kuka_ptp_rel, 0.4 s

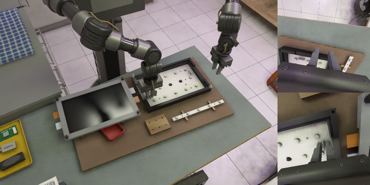R joints 94 -11 -122 74 -59 12 -3, 524 29 38, 0 0 -100, -2 -100 0, 14. L joints 104 42 -125 89 -65 11 46, 555 385 103, 0 0 -100, 100 -2 0, 28. Torso joints 777. Base. Camera 1171 -296 1053, -55 22 -81, 39 92 -1

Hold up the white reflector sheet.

R: PTP_REL {A1 0.23, A2 0.01, A3 0.11, A4 0.03, A5 -0.14, A6 0.19, A7 -0.01}
R: GRIP(0.0)
L: PTP_REL {A1 -0.04, A2 -0.05, A3 -0.01, A4 -0.09, A5 0.01, A6 0.03, A7 -0.03}
